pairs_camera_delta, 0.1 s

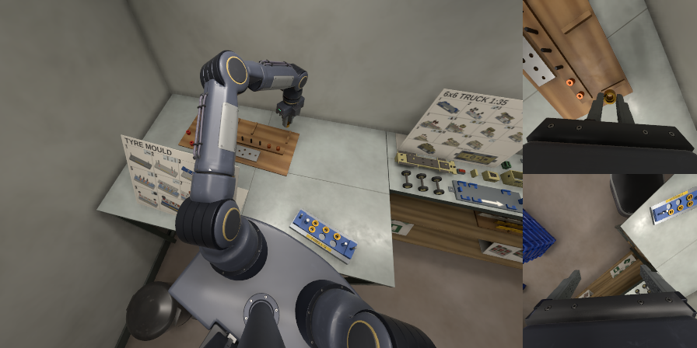R 558 211 360, 1 47 88, -62 -69 37, 110. L 116 -229 896, 0 47 88, 79 -54 29, 23. Base. Head 35 61. Camera 1576, 0 -48 -88

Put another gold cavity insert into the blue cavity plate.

R: position x=+0 y=+0 z=+0 | L: position x=+11 y=+37 z=-34 rotation rx=-0.5 ry=+2.4 rz=+5.5 grip=-23 | base forward=+0 left=+0 turn_left=+0.0 | head pan=-0.1 tilt=-0.1
